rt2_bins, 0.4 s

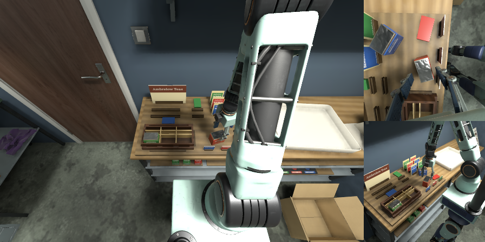R 382 -70 922, 0 0 -100, -96 -28 0, 71. Base. Head 0 55. Camera -8 135 1581, 57 0 -82, 0 -100 0

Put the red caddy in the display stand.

0 128 127 127 129 128 130 123 128 128 128 128 128
